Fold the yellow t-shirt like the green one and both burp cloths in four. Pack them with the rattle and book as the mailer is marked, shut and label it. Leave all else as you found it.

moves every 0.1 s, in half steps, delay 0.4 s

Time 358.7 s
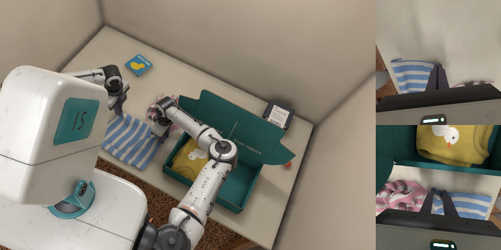C561 R507795389500600500449500414016e551702333 L456788414500600500548500588003e391706381

hold
R500502497500500500495
R500502500
R500502500
hold
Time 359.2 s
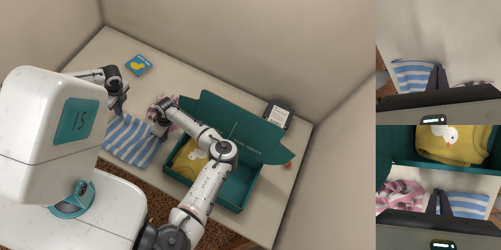C561 R507795388500600501449501414007e551702333 L456788414500600500548500588003e391706381

hold
R500500500
hold
hold
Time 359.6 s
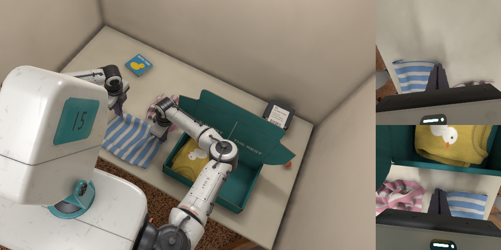C561 R507795388500600501449501414002e551702333 L456788414500600500548500588003e391706381

R500488500 L499492502
R501474498499498502500 L499482502
R501456498 L499470502
R501442498500496500500e509466502 L498460503
R501434498e509460502 L496452505
R501432498498496499500e511462498 L498448503e492468504
R501428498e508462496 L498442503
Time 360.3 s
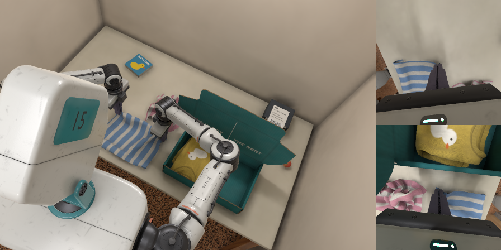C561 R507792388500600500450500414002e552701333 L456786414500600500548500588003e391705381

R503422500e511462496 L498434506
R503420500e509460494 L499428504e500486503
R504418501e506458495 L498426503e498470503
R504418501e505460494 L496424505
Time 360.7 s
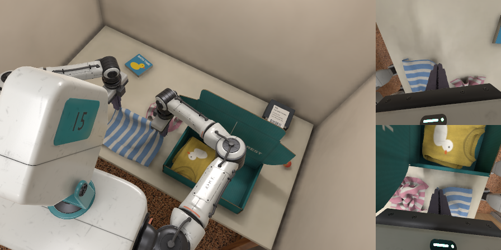C561 R507776388500600500452500412002e555691332 L456774415500600500548500588003e389697382

R503422500e502462494 L498426503
R503426500 L499428504
R504430501 L499432504
R504432501500500500500 L500432503
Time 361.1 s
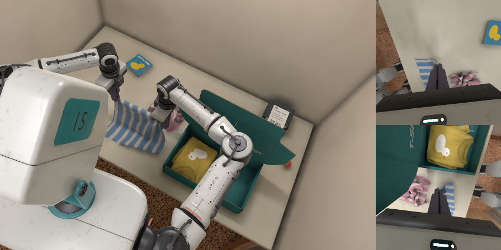C561 R508758388500600500452500412002e557682331 L455758416500600500548500588003e388690383

R503436500 L499436502
R504450501 L499448502
R503466500 L499464502
R501482498 L499482502
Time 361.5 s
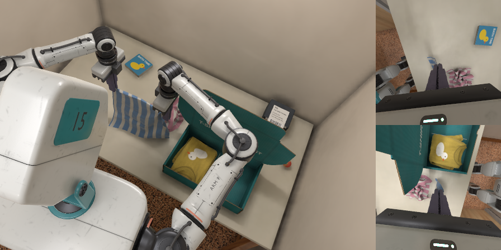C561 R509743388500600500452500412002e557676330 L455744417500600500548500588003e389685383

hold
R502500501
hold
hold
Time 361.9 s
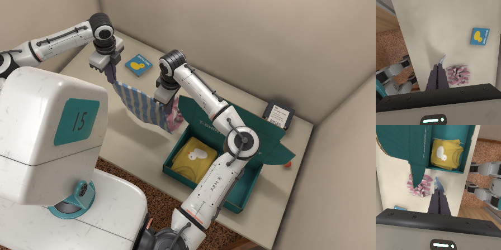C561 R509731388500600500452500412002e556671329 L455731417500600500548500588003e391680383

hold
hold
L499500502
hold
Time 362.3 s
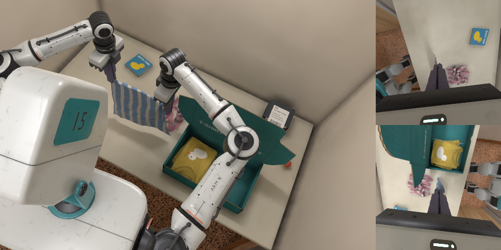C561 R509731388500600500452500412002e556671329 L455731417500600500548500588003e391680383

hold
hold
hold
hold
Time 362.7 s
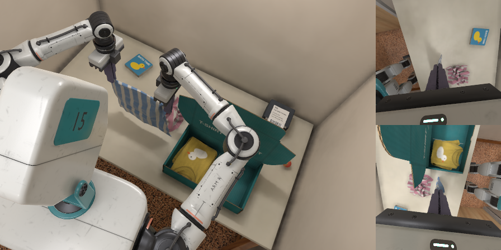C561 R509731388500600500452500412002e556671329 L455731417500600500548500588003e391680383

hold
hold
hold
hold
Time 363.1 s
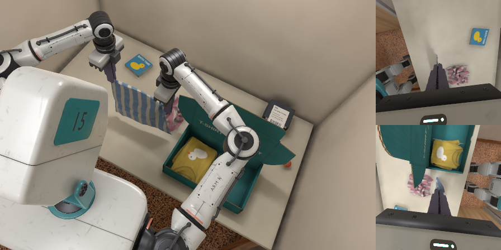C561 R509731388500600500452500412002e556671329 L455731417500600500548500588003e391680383

hold
hold
hold
hold
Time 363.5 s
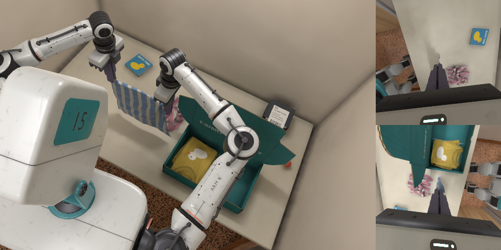C561 R509731388500600500452500412002e556671329 L455731417500600500548500588003e391680383

hold
hold
hold
hold
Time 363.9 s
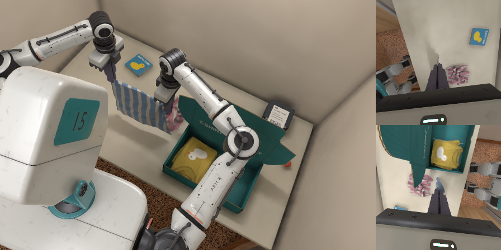C561 R509731388500600500452500412002e556671329 L455731417500600500548500588003e391680383

hold
hold
hold
hold
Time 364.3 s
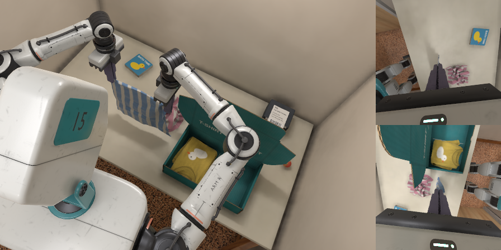C561 R509731388500600500452500412002e556671329 L455731417500600500548500588003e391680383

hold
hold
hold
hold
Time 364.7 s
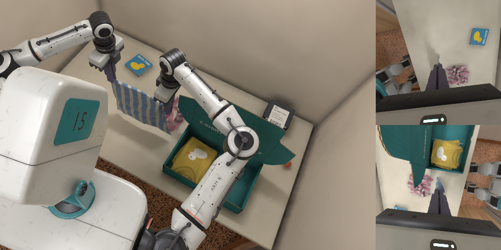C561 R509731388500600500452500412002e556671329 L455731417500600500548500588003e391680383

R500512497495500494500e488496506 L497508498
R498522493492500487500e474494515 L496518495
R492530487490500480500 L492528487
R491534478489500477500 L488532479e472512497
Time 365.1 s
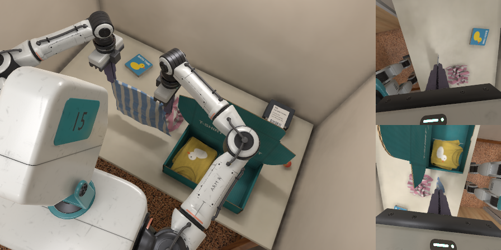C561 R509731388500600500452500412002e556671329 L455731417500600500548500588003e391680383

R485534469493500485500 L484532468e468510496
R478530462 L478530462e462510494
R478528456 L478528459e459514492
R478526456 L476524458
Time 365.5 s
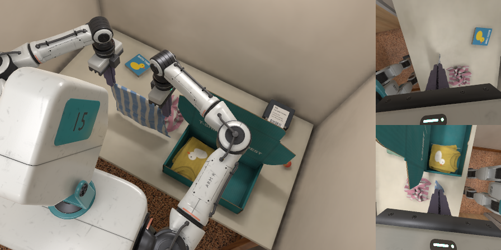C561 R508737385513599493452500412002e549671334 L454737414500600500548500588003e387682382

R476526458 L476524458
R478522459 L478524459
R479524457 L476524458
R478526459 L476524458
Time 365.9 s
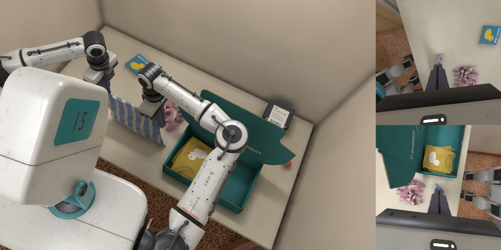C561 R504743377515599493452501412002e550672333 L450742407500600500548500588003e381684381

R478528459 L478526459
R478528459e498508503 L478530462
R478530462e494508505 L480532463
R480534463e494512505 L480534463
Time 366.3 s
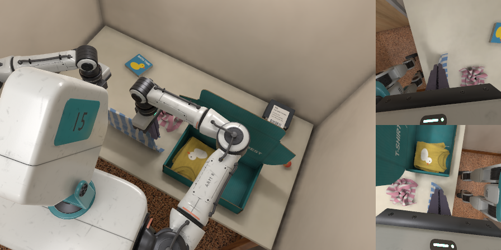C561 R498749367515599493452501412002e552675333 L444748396500600500548500588003e371688379

R482536464 L480536466
R482536467 L479536467
R483538470 L483538470
R484540471 L484542471
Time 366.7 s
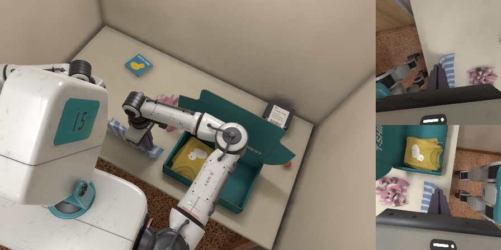C561 R493756358515599492452501412002e551677334 L439756387500600500548500588003e365691376

R486544472 L485542474
R486544475 L486542475
R490536483 L489536482
R494526488 L494526488
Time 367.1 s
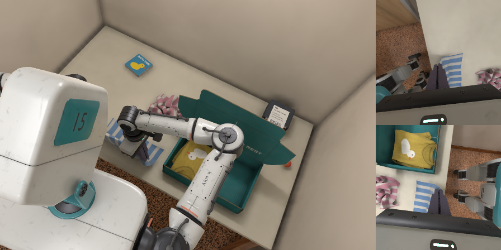C561 R489765351515599492452501412002e549682335 L435764380500600500548500588003e361695373

R498514493 L498514493
R500504497
hold
L499500502
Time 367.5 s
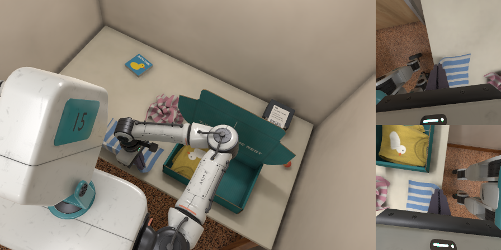C561 R487773347515599492452500412002e548687337 L433772376500600500548500588003e358699372

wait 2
R507500510504500498500 L507500510505500496500
R513502522511500496500 L515502523512500494500e502494501
R521506533518500493500 L523506537516500492500
R525510541522500491500 L527510547520500490500
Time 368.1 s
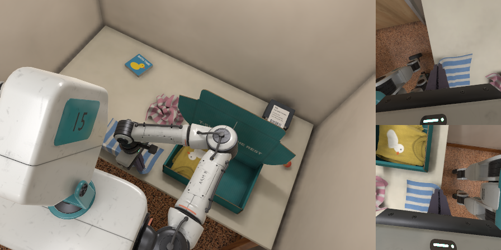C561 R487774346515599492452500412002e547687337 L433773376500600500548500588003e358699372

R526514546524500491500e493490502 L528516550522500487500
R526520546527498490500 L528522550525500486500
R524526542527498490500 L524528545525500486500
R523532537526498492500 L522530541525500486500
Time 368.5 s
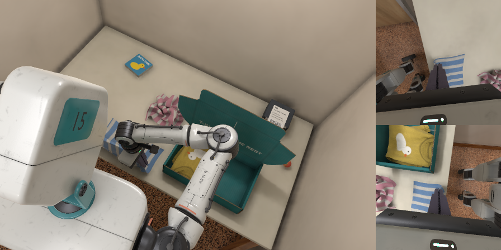C561 R490775352519598502452511413002e548686336 L437774382505599509548490587003e359698372

R518534533525498493500 L518532536524500488500
R514532525522496497500 L514536528520500490500
R508532516516496502500 L508536516512500494500
R505532506508496506500 L502536507
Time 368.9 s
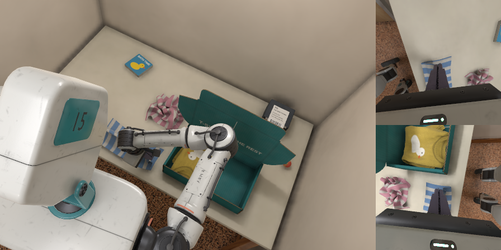C561 R496780362526594521454531417002e546685337 L443779393515595527546469583003e359702371

R503530502502496507500 L500534503497500500500
R501526498497498508500 L499528502493500502500
R501520498486500512500 L497522500486500509500
R500514497478500516500e525494486 L497516498478500513500
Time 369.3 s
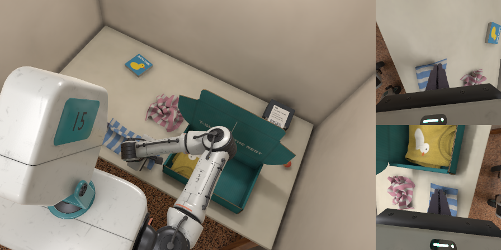C561 R498788367525590535457543421002e547691337 L445788398520590538544457579003e359709370

R500512497473500517500e522492487 L497510498474500515500e535484523
R500508497473498517500e522496487 L498508499474500515500
R500506500473500517500 L499506502474498515500
R500504500474500515500 L499504502474498515500
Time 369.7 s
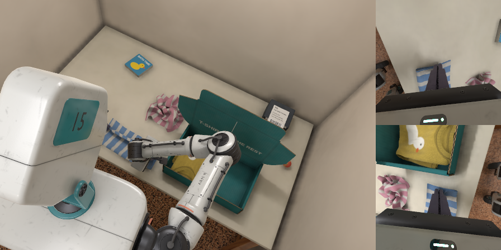C561 R498793367516595527454532417002e552692334 L445793398515595528546468583003e363709372

R500502500478500513500 L499502502478500513500
R500500500484500508500 L500502500484500508500
R500498500492500504500 L500502500492500504500
hold
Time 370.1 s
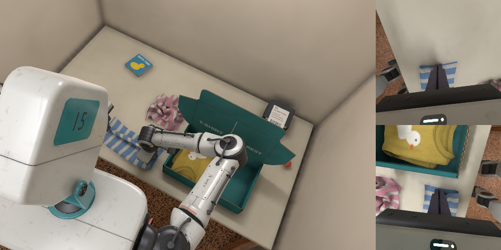C561 R498794367504600507452509413002e555693332 L445794398504600507548492588003e372707376

hold
R502502501500500500510 L500504503502500501509
R502504501500500500519 L500504503500500500519
R503502502 L501504506
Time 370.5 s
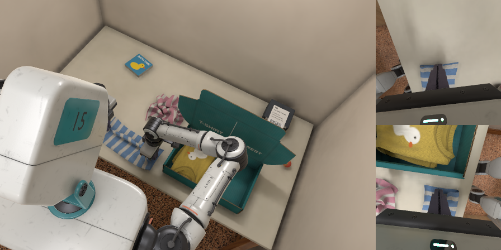C561 R498794367500600500452500412002e556694331 L445794398500600499548500588003e376707378

R505502506499500502529 L504506508500500500529
R506502509 L506504509
R503502510497500500510 L506504509499500502525
R504500511497500500500 L507504510
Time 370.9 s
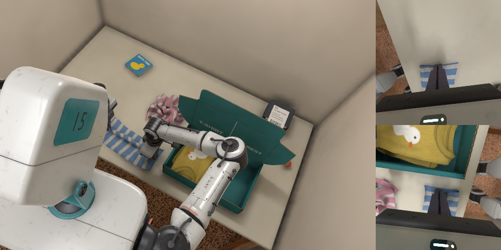C561 R499794367500600500452500412012e556694331 L445794398500600499548500588003e376707378

R504500511496500502500 L507504510496500502500
R504500511495500504500 L506502512495500504500
R503500510495500504500 L506502509495500504500
R504500508496500502500 L506502509
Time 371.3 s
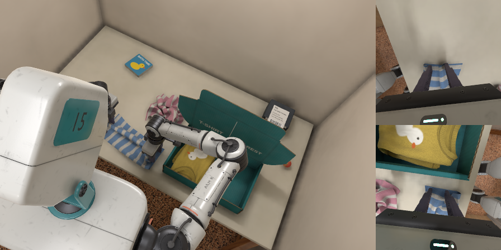C561 R500794369500600499452499412041e556694331 L446794400499600499548501588041e378707378

R505500506 L506502509497500500500
R504500505
R500496503500500500503 L502498501500500500503
R499482502 L500484500
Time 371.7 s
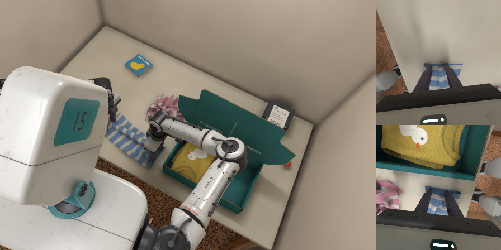C561 R501794371497600495452494412041e556695331 L448794402497600495548505588042e382707379

R500470500 L500472500503500500500
R500478500 L502478501
hold
R500500500
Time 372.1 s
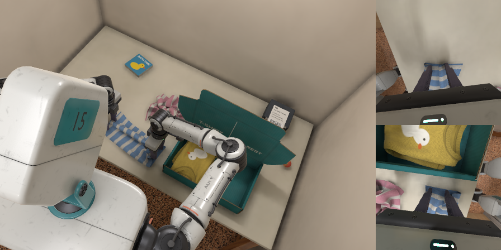C561 R501792371497600495452494412041e556695331 L448793403497600494548506588044e382707379

hold
hold
hold
R498490503503494500500 L500490493500494500500
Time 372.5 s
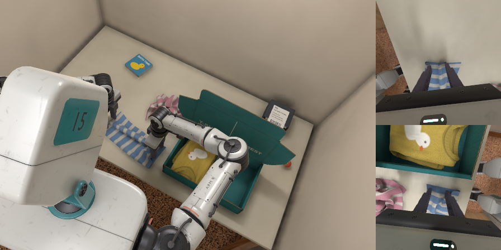C561 R501790371497600495452494412044e557693331 L448790403497600496548505588045e381706380

R495476504503488500507e498478503 L501476486501488498507
R491462506504480498500 L501462481504482498500
R490454507504474498513 L502454477504476498513e484476501
R488450509504474498500 L502450474503472500500
R488452509504476498514 L500452473503474500515
R490460507503478500500 L500460480503480500500
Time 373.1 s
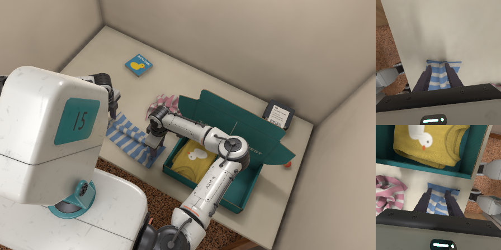C561 R501787372497600496456495410044e557691331 L448787401498600496544505590045e380705379

R494472505501484498500 L501472486501484498500
R498486503 L502486491
R499496502500498500500
L500500500
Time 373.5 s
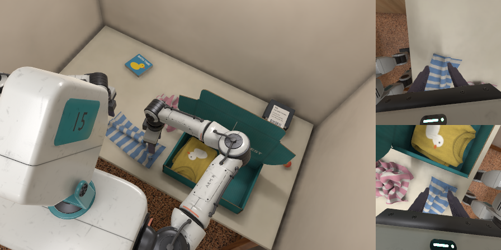C561 R498776374500600499474499403060e555685332 L449777396500600499526501597060e376700379

hold
R500502497500502500505 L500502503500502500497
R499512492500508500500 L501512508502506501500
R499524484500514500514 L503524517502514501500
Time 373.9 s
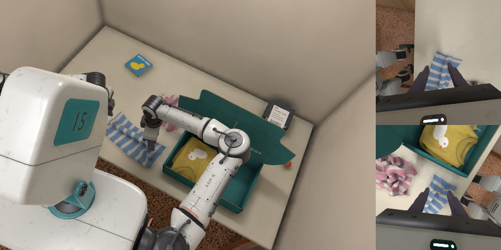C561 R497772374500600500482500402060e555683332 L448773394500600500519500598060e375699379

R499536477500522500500 L505536526500522500500
R499544474500528500509 L506544529501528498500
R499548477500532500500e503520500 L504548525503532500486
R502546484500530500500e502516501 L501546518503530500500
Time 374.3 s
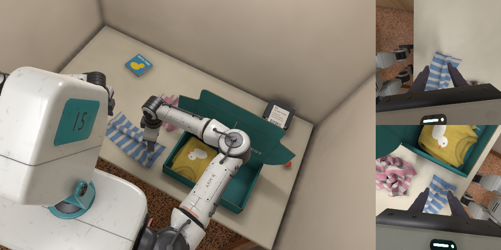C561 R497774374500600500479500402065e555683332 L449774395500600500521500598060e375699379

R503544490500518500500 L500544510501518498500
R502540497 L498540503501506498500
R503532500 L497532500
R501524498500500500500 L499524502503500500500
